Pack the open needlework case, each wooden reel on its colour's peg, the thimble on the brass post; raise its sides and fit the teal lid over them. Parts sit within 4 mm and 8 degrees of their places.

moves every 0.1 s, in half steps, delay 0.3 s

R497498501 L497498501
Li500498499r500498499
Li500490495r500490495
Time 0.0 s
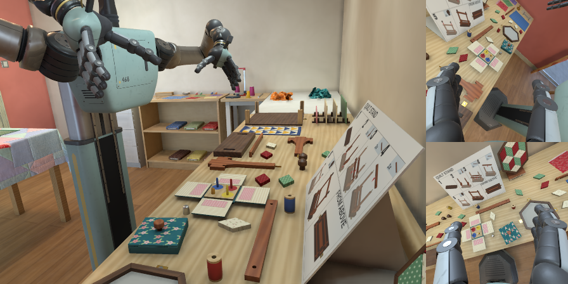C516 R458501393568570478450523417126t500425645i523574647m500574647r477574647e334455408 L502514519488561422409463484126t500576645i523426647m500426647r477426647e487494643

Li500486493r500486493
Li500480489r500480489
L499500502i500485491r500485491
Li500487491r500487491
Li500491493r500491493
hold
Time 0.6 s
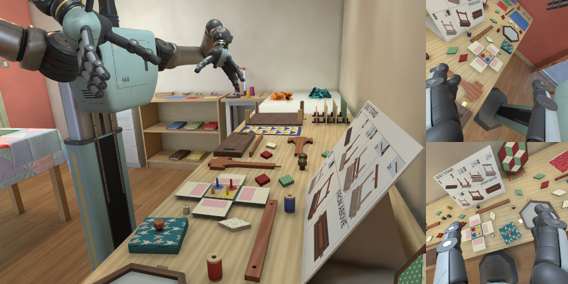C516 R458501393568570478450523417126t500425645i523574647m500574647r477574647e334455408 L502514519488561422409463484126t500576645i523408638m500426647r477408638e487494643

hold
Ri500503499r500503499
Ri500511495r500511495
Ri500517491r500517491
Ri500521487r500521487
Ri500516489r500516489
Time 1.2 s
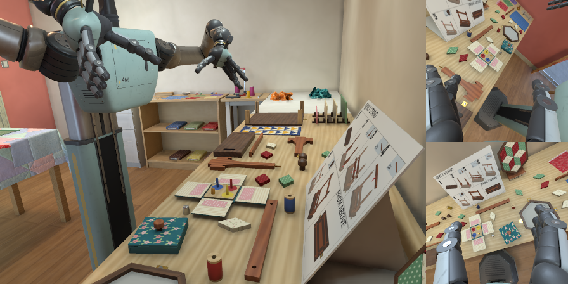C516 R458501393568570478450523417126t500425645i523575646m500574647r477575646e334455408 L502514519488561422409463484126t500576645i523398630m500426647r477398630e487494643

Ri500511492r500511492
Ri500507495r500507495
Ri500505496r500505496
hold
R499502497505506496500t500504500m500496500 L504500500497494505500t500496500m500504500
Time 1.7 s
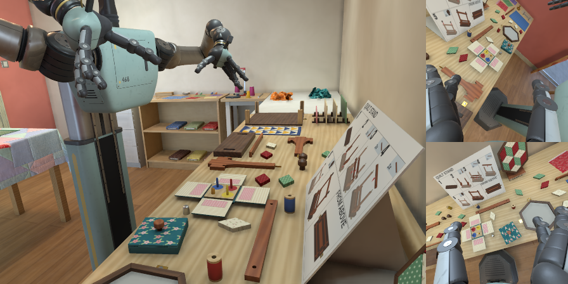C516 R458501393568570478450523417126t500424645i523599632m500574647r477599632e334455408 L502514519488561422409463484126t500576645i523398630m500426647r477398630e487494643

R502504492514518491500t500507500m500493500 L515504497494482515500t500493500m500508500
R504508484524532483500t500510500m500491500 L530510495493468528500t500490500m500510500
R506516476534546477500t500511500m500490500 L546516494491456540500t500490500m500510500
R508520471542554475500t500509500m500490500 L556522493489448548500t500491500m500510500
R508524466548560473500t500508499m500489499 L563526492488442554500t500492500m500510500
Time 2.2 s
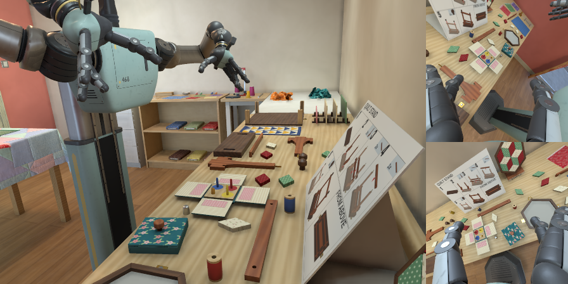C516 R459502391569569477443531424121t500430645i523600632m500568647r477600632e334456407 L505515518491558419414455477120t500570645i523398630m500432647r477398630e485493645

R508528463551564470500t500506499m500489499 L564532493489438557500t500494500m500511500
R507532465551566470500t500506500m500489500 L564534495490438558500t500494499m500511500
R504536466552566473500t500507500m500490500 L561536495490438558500t500493499m500511500
R504538466551564475500t500508500m500489500 L561540495492438559500t500493499m500511500
R504544466552566477500t500509500m500489500 L562544494494438560500t500492500m500512500
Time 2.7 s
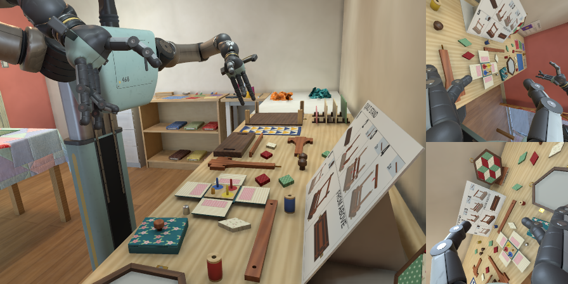C516 R461509382571562466430570483092t500442645i523600632m500551646r477600632e335461403 L522522515509550414467420450092t500558646i523398630m500448647r477398630e482490646

R505546469551566479500t500509500m500488500 L562546494495440558500t500491500m500512500
R505550469552568477500t500509500m500488500 L562550494495438558500t500491500m500512500
R507554470551568479500t500509500m500495500 L560550493496438556500t500491500m500505500
R508552475548564482500t500508500m500495500 L555548490498442551500t500491500m500505500
R510548480539556486500t500509500 L548544489499448545500t500491500
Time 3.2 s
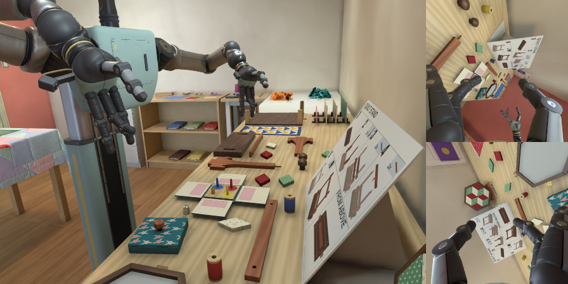C516 R463521372561566456461573556065t500452645i523600632m500535647r477600632e345465394 L540534514528555421543420459065t500548645i523398630m500465647r477398630e491506639

R507546481535550489500t500510500 L544540489500454538500t500490500
R502536488525536490500t500501500m500497500e550602474 L529528492500466527500t500499500m500504499
R500518496513520496500t500508498i500501499m500486497r500501499e528544490 L513514496500482513500t500492498i500501501m500513496r500501501e514508482
R497506501505512498500t500503499i500503497m500501500r500503497e520514492 L506506501501490507500t500498500i500499499m500499500r500499499
R499504502505510498500i500503497m500501500r500503497 L506504501502492505500t500495500m500496501
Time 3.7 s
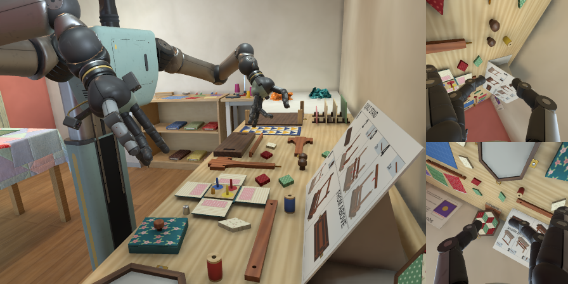C516 R466535366547576455511545588047t500464645i523600632m500529647r477600632e361486381 L555547511536568437586449494046t500536645i523398630m500472647r477398630e503519623

R504510500505508498500t500503500m500507501e515504497 L508506497499492506500e508502488
R504512497505508498500i500503498r500503498e515502497 L511508497499492506500i500498498r500498498
R504506497505510498500e513498496 L508506497500492504500e508502493
R501508498507510499500i500503497r500503497 L506506496499492506500e511512479
R501506498505510498500 L507506499501492507500
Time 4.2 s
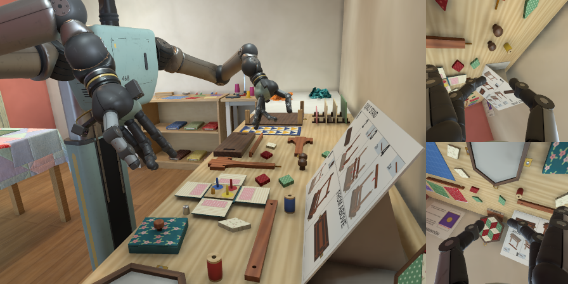C516 R466538365544578455522539589041t500468644i523599632m500527646r477599632e366492379 L558550510537571440590456503041t500531645i523399631m500472647r477399631e506520619

R502508501505508498500e511498497 L507508499501490507500e508506488
R503508499505508498500 L508506497500490504500e508502484
R501506498506510496500 L508506497499492506500
R502510501507508499500 L508506497499492506500
R502508501505508498500 L506506496501492507500
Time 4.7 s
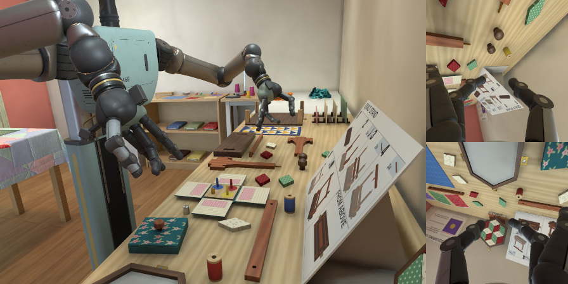C516 R468541364542579456530534589041t500470644i523602629m500528646r477602629e369492379 L560552509537573443592461510041t500530645i523399631m500472647r477399631e508522615

R503508499505510498500 L508506497501492507500
R503512499508510497500 L510508498499490506500
R521540498521530495500e539506493 L532530481500472518500e526496459
R541576494536554491500e573516488 L561556460499452533500e546490416
R563596496539560489500 L579570442497446537500e548490394
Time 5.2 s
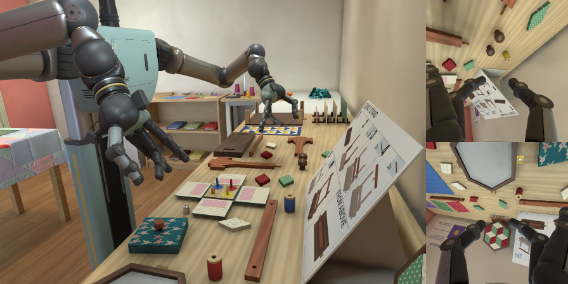C516 R469544364539581457539528588041t500470644i523602629m500528646r477602629e371492378 L563555508537576446593467518041t500530645i523399631m500472647r477399631e510523611

R569604506537552490500 L577572434494450533500
R559588517529538488500 L563558438493460526500
R546572524523526487500 L545548447493470519500
R532548521514516489500 L531532462492480512500
R521530515510510494500 L519520476495488506500
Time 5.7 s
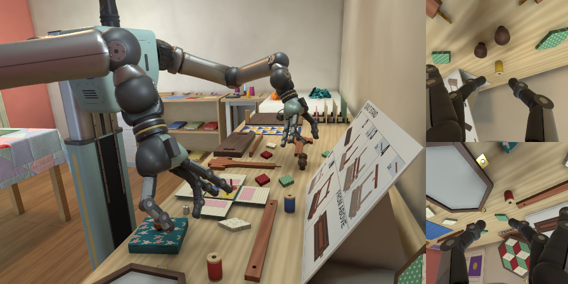C516 R483567364529590469576498566041t500470644i523602629m500529646r477602629e388498376 L581571494533585458583495555041t500530645i523399631m500472647r477399631e519522590

R510514507505504496500 L510510489496494503500
hold
hold
hold
L499498502
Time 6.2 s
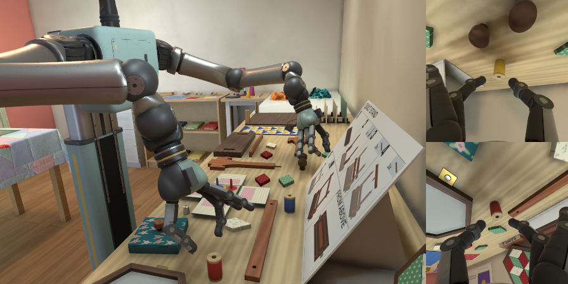C516 R490578367532591475582486555041t500470644i523602629m500529646r477602629e394503376 L587579486531586459575505566041t500530645i523399631m500472647r477399631e521523574

hold
hold
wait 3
R497496505 L497496505
R497494505
hold
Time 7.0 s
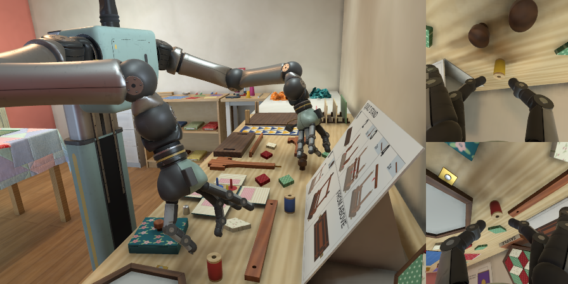C516 R490578367533591475582486556041t500470644i523602629m500529646r477602629e394503376 L587578486531586458575505566041t500530645i523399631m500472647r477399631e521523574

hold
hold
L505510498
L513522493
L512526490
L510524489t500498500i500498498m500502500r500498498
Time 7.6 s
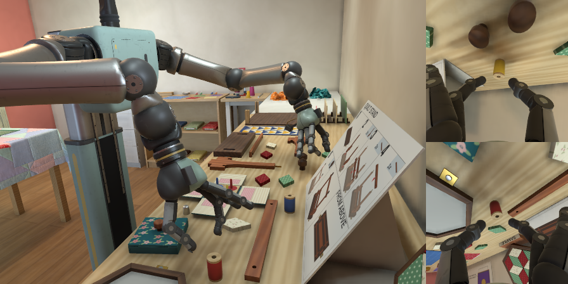C516 R489577367533591475582486556041t500470644i523602629m500529646r477602629e394503376 L587578486531586458575505566041t500530645i523399631m500472647r477399631e521523575

R499498502 L506522492t500495500m500505500
L505518494
Lt500495500m500505500
L500500500t500495500m500505500
L499498502t500495500m500505500
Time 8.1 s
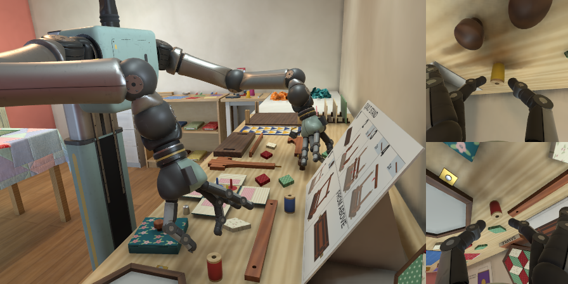C516 R490577367533591475582486556041t500470644i523602629m500529646r477602629e394503376 L591585483531586458575506566037t500529645i523400631m500474647r477400631e520524570

Lt500495500m500505500
Lt500495500m500505500
Lt500499500m500501500
L495482502t500497499i500498498m500506498r500498498
L491456500500502500500t500494498i500501501m500511496r500501501
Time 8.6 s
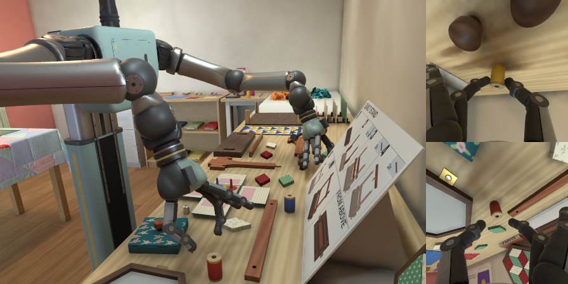C516 R489577367533591475582486556041t500470644i523602629m500529646r477602629e394503376 L591586483531586458575505566024t500522645i523400631m500481647r477400631e520525569

L472444488t500492497i500505504m500514495r500505504
L441448474500504500500i500507505r500507505
L417460464500508500500t500491497i500507505r500507505
L408472460500508500500i500507505r500507505
L407478459500508500500i500507504m500513495r500507504
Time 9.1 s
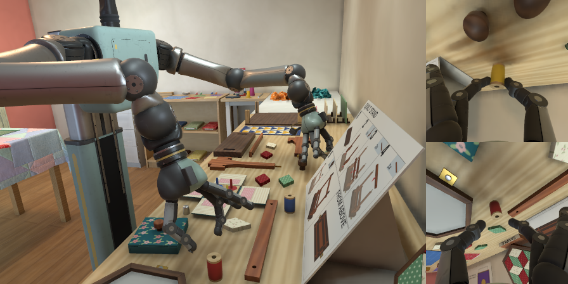C516 R490577367533591475582486556041t500470644i523602629m500529646r477602629e394503376 L589579481530586458575505566020t500521645i523402633m500483646r477402633e521523570

L407478459500508500500i500507504r500507504e498504486
L408478460499508502500e507482486
L407480459499508502500i500506503r500506503e514464487
L407480459500508500500e516452481
L407480461500508500500i500506503r500505503e516446474
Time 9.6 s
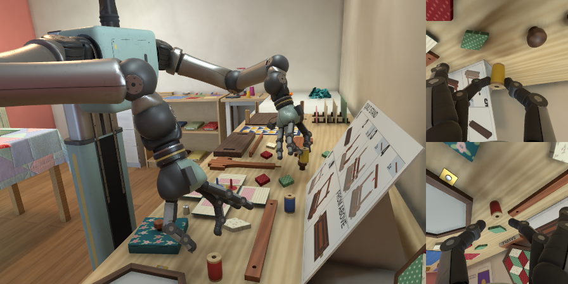C516 R489577367533591475582486556041t500470644i523602629m500529646r477602629e394503376 L564571470528585456580505560020t500520645i523414641m500483646r477414641e520525569

L406478460499508502500r500504502e515440467
L406480460499508502500e510442458
L407480459500508500500e506444449
L408478460500508500500e501458446
L407478459499510502500e494456438
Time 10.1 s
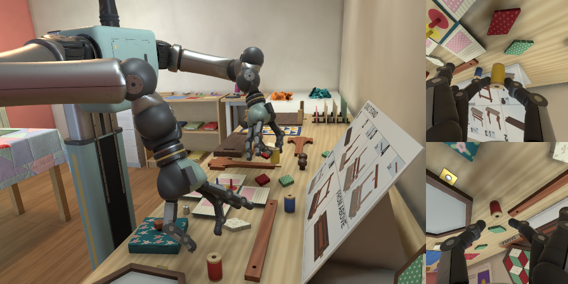C516 R489577367533591475582486556041t500470644i523602629m500529646r477602629e394503376 L538566458525585454584505554020t500520645i523421644m500483646r477420645e524512564

L407480459501510503500e491452435
L417496464500508500500e488458440
L433522472500506500500e488488453
L455538483e488516467
L482540495e495528488
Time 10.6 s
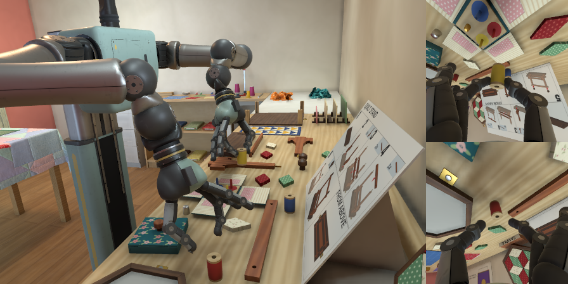C516 R489577367533591475582486556041t500470644i523602629m500529646r477602629e394503376 L512561446520586453588505547020t500520645i523421645m500483646r477422645e524498548

L496528503e498520499
hold
L498500504
hold
hold
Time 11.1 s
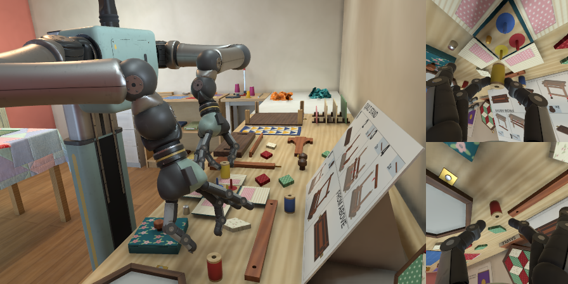C516 R490577367533591475582486556041t500470644i523602629m500529646r477602629e394503376 L502569441519586452589505545020t500520645i523421645m500483646r477422645e521499541

hold
R504514497 L504506502
R508530493 L505512503498500499500
R508534493 L504518502
R507530495m500499500 L501522503t500493498m500510497
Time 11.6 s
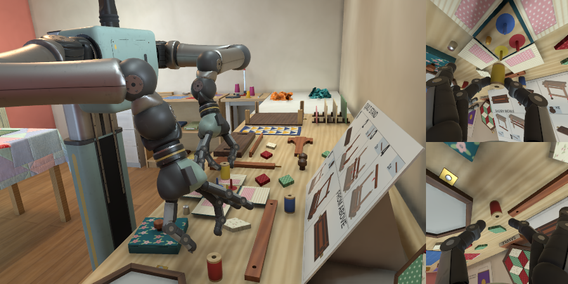C516 R490578367533591475582486556041t500470644i523603629m500529646r477603629e394503376 L502570441519586452589505545020t500520645i523421645m500483646r477422645e521499541

R509524496t500504500m500496500 L499526502t500498499m500503499
R506520496 L496530503t500501500m500499500
R503510499t500504500m500496500 L498530504
Rt500504500m500496500 L499526502
Rt500504500m500496500 L498520504
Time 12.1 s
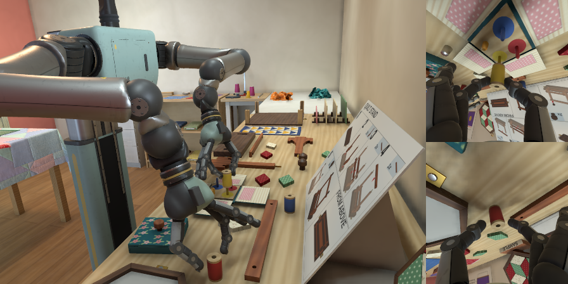C516 R492586365532591475582486556038t500472644i523603629m500527646r477603629e396507377 L503576441519585452589505545021t500521645i523421645m500482647r477422645e521503542

Rt500504500m500496500 L498512504t500499500m500502500
Rt500504500m500496500 L498506504
Rt500504500m500496500
Rt500504500m500496500 Lm500502499
Rt500499500m500499500
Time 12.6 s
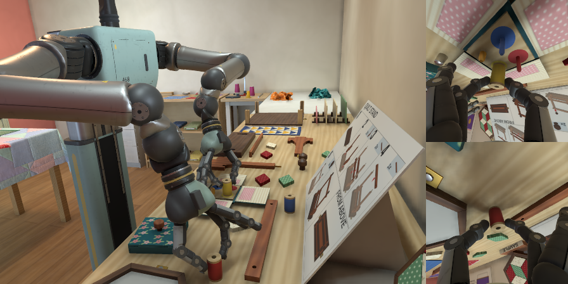C516 R493587364533591475582486556026t500477644i523603629m500521646r477603629e397507377 L503582441519585452589505545023t500522645i523421645m500481647r477422645e521507542

Rt500502499i500499501m500495498r500499501 Lt500500499m500501499
Rt500505498i500494505m500490496r500494505 Lt500504499m500496499
Rt500508498m500488496 L499500502t500507499i500488494m500492499r500488494
Ri500494505r500494505 Lt500508500i500486492m500492500r500484491
Rt500508498i500494505r500494505 Lt500504501i500483489m500495501
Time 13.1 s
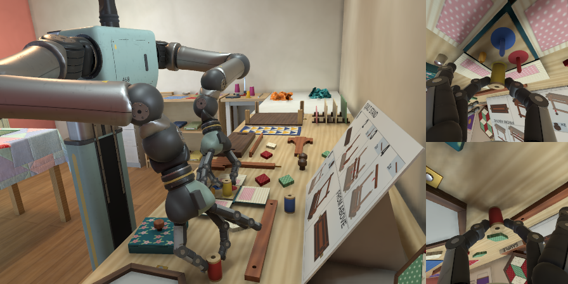C516 R493587364533591475582486556022t500479644i523602630m500518646r477602630e397507377 L503583441519585452589505545023t500522645i523421645m500481646r477422645e521508542

Ri500493505r500493505 L499494502t500501501i500487490r500489492
R498494504i500493505r500493505 L501488503t500502500i500490492m500497500r500490492
R501470507i500493504m500489496r500493504 L504468505t500501500i500494495m500498500r500492493
R502446517i500493504r500493504 L514448507499498502500
R505442547500502500500i500493504r500493504 L537432512499496502500r500497498
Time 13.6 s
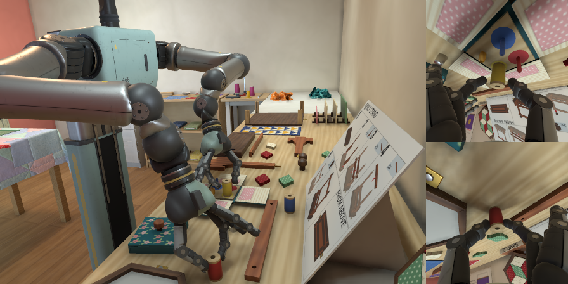C516 R493587364533591475582486556021t500480644i523592638m500518646r477592638e397507377 L503582441519585452589505545038t500529645i523402633m500473647r477405635e521508542

R511452580500504500500i500493504r500493504e535488502 L560426519498494504500i500499499e514452530
R514464599500504500500e552482504 L572422521498492504500
R516472605500504500500e562474507 L572424521498494504500
R514476604499504502500e571464510 L572424521498494504500
R513476606499504502500e579456513 L572422521498492504500
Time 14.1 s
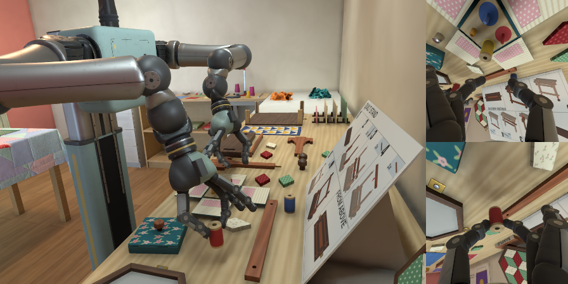C516 R495575377533591474583485554021t500480644i523582643m500518646r477582643e400504377 L513566444519585451587507548040t500530645i523398630m500472646r477397629e523499547

R513478606502504501500e583452522 L570426522498492504500
R514478604502506501500e590442531 L570426522498492504500e502480510
R515476607e597432543 L570424521498494504500e500468518
R515476607500504500500e594426553 L564434520498494504500e497458514
R512476607500506500500e592420566 L550444517
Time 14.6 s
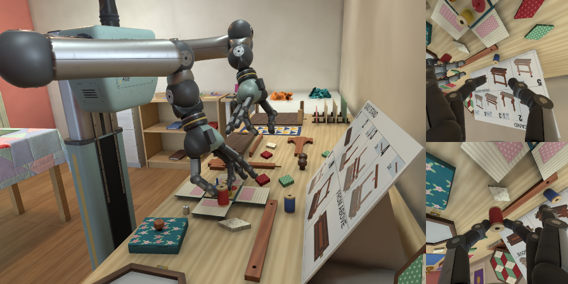C516 R499569405531591473585486551021t500480644i523580644m500518646r477580644e419494380 L533545449520585451584511554040t500530645i523398629m500472646r477397629e526488556

R513478606e589420580 L530466511
R514478604502504501500e579420590 L512482506
R512482603502506501500e572422600
R511504589e562446597 L499498502
R508528572500502500500e553472586
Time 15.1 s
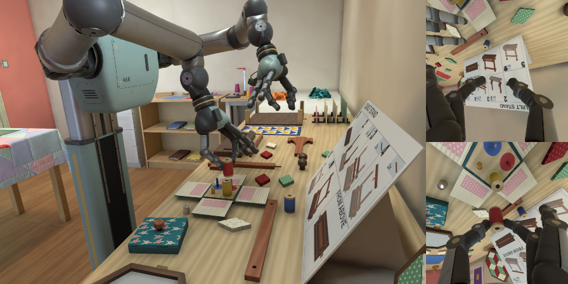C516 R504564434530591471587486547021t500480644i523580644m500518646r477580644e444473396 L547531453519585451582514556040t500530645i523398629m500472646r477397629e525480560

R504540540e535502550 L498500499
R500538513502500501500e519518519
R497522501e507518499
hold
hold
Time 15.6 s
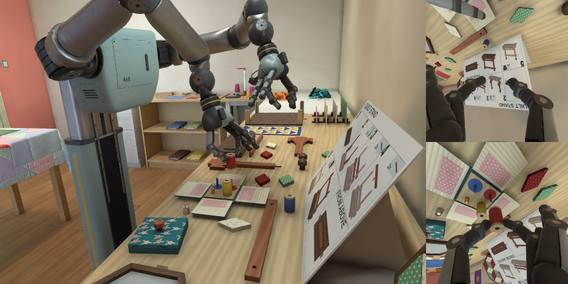C516 R507569452529591470588486545020t500480644i523580644m500518646r477580644e460460419 L547531454519585451582514556040t500530645i523398629m500472646r477397629e525479560

hold
hold
hold
hold
hold
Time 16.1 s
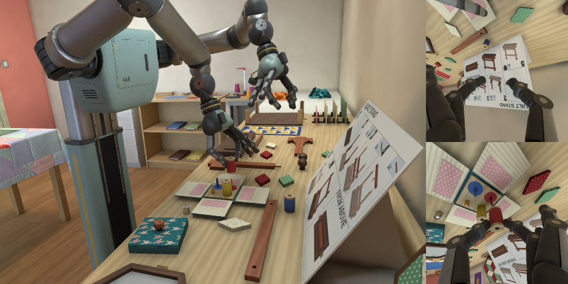C516 R507570452529591471588486545020t500480644i523580644m500518646r477580644e461462419 L547531453519585451582514556040t500530645i523398629m500472646r477397629e525479560

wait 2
R496500498
hold
L496498498
hold
L497498501
hold
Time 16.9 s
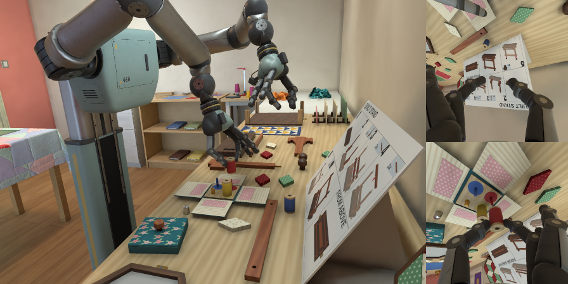C516 R507571452529591471588486545020t500480644i523580644m500518646r477580644e461463419 L547531453519585451582514556040t500530645i523398629m500472646r477397629e525479560

R498504499497500505500
R498510499495502511500
R498516499
R497520501499500502500t500506498i500499500m500492498r500499500
R497526501t500502499m500497499
R497530501t500501500i500501500m500499500r500501500
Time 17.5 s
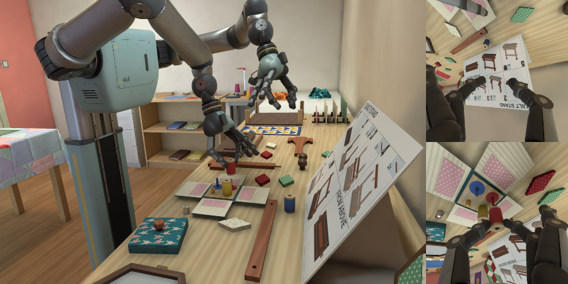C516 R507572451525592469589491545020t500480644i523580644m500518646r477580644e462463421 L547531453519585451582514556040t500530645i523398629m500472646r477397629e525479560

R497530501i500501500m500499500r500501500
R498526499t500501500
R497520501
R497514501m500498499
Rm500497499
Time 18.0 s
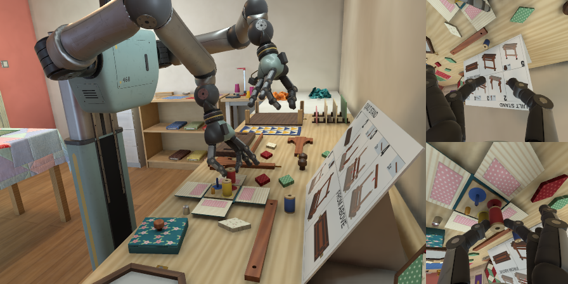C516 R507579451524592469589492545023t500479645i523581644m500519646r477581644e465469422 L547531453519585451582514556040t500530645i523398629m500472646r477397629e525479560

hold
Rt500502499m500497499
hold
Rt500500499m500499499
R497500501t500496500m500503499
R497502501t500493500i500510494m500506500r500510494
Rt500493500i500516490m500507500r500516490
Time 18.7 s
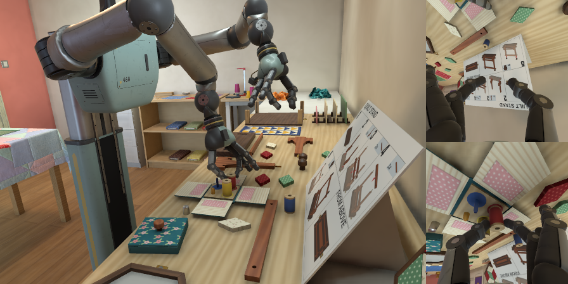C516 R506583451524592469589492545022t500479645i523580645m500519646r477580645e466471422 L547531453519585451582514556040t500530645i523398629m500472646r477397629e525479560

Rt500496500i500516489m500505501r500516489
R499494502i500511492r500511492
R498488499i500508494r500508493 L496502498
R496468498500498500500i500506495e490472497 L493520487
R489450495500492500500t500501500m500499500r500504497 L488542476
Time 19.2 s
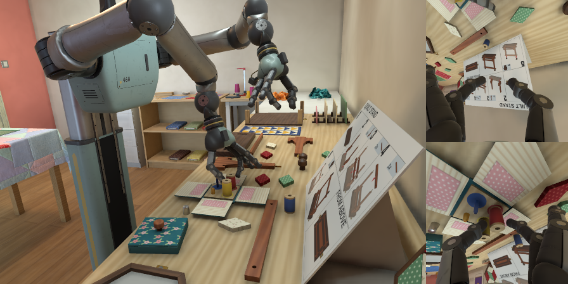C516 R506583451524592469589492545035t500472645i523594636m500525646r477594636e466472422 L547531453519585451582514556040t500530645i523398629m500472646r477397629e525479560

R471446478501476503500m500497499 L483564462
R450450461503458504500t500505499i500498502m500492498r500498502 L481578454
R439466453504448505500t500502500i500501500m500499500r500499500 L479582449
R434480450504444505500t500502500i500499500m500497500 L479584449
R434486453503444504500t500500501i500501499m500503501r500502498e385514396 L480582451498500499500
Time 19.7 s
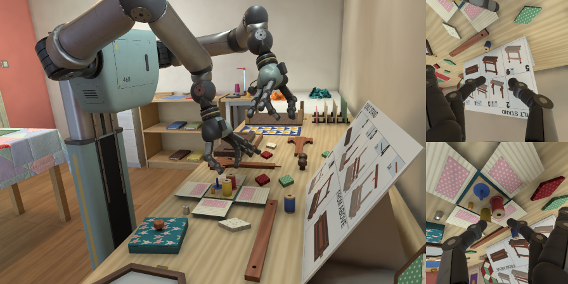C516 R504574449526592471585492552035t500473645i523602629m500525646r477603629e460464417 L545540448519585451582514556040t500530645i523398629m500472646r477397629e525484555

R434486453503442504500i500502498m500502501e368534398 L481582454
R434486453504442506500e353550406 L487578455
R435486451504442506500e344562422 L492572460
R437486452503442504500e349556447 L498552470
R437486452503442504500e362540472 L502532483
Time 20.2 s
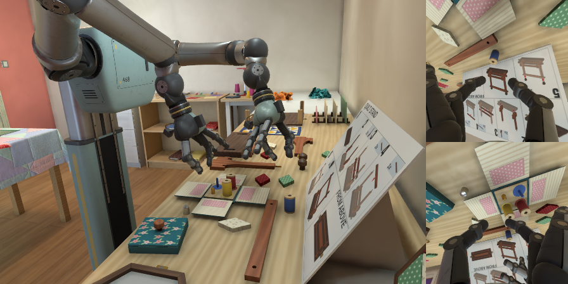C516 R486568437533594490547493588031t500475645i523600631m500523646r477603629e429464389 L541564434519585451582514556040t500530645i523398629m500472646r477397629e522497542

R441486456502446505500e384538485 L502516496
R447486464501454503500e406548494
R457488469501470503500 L503496504
R467492476499486502500
R483494489
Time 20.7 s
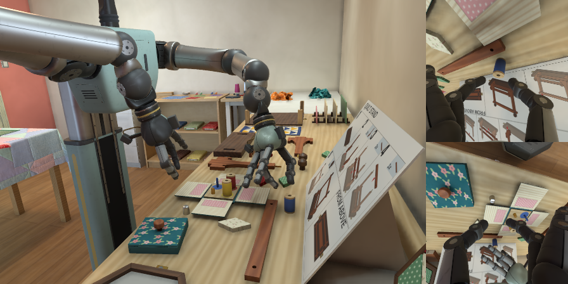C516 R469565424528595511495490599032t500475645i523601631m500524647r477603629e389478377 L540577426519585451582514556040t500530645i523398629m500472646r477397629e518504534

R494496499
hold
hold
hold
hold
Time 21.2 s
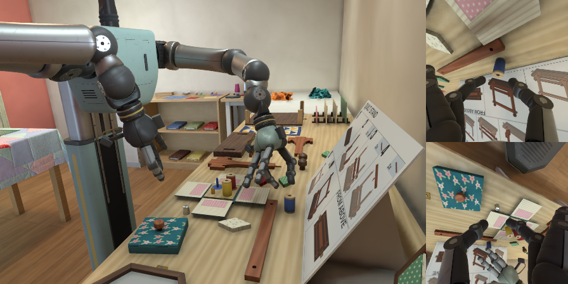C516 R461563418526595515481490598032t500475645i523601631m500524647r477603629e377483377 L540577426519585451582514556040t500530645i523398629m500472646r477397629e518504534

hold
hold
R500498504 L500498504
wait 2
R499498502
hold
L501506498
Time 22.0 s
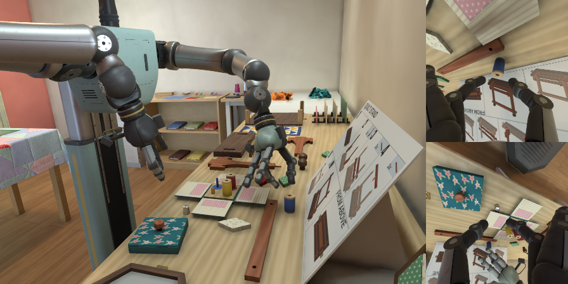C516 R461563418525596515481490598032t500475645i523601631m500524647r477603629e378483377 L541577426519585451582514556040t500530645i523398629m500472646r477397629e518503535

L505520491
L506530488
L506530488
L505526489t500497500m500503500
L504520488t500495500m500505500
L502514492
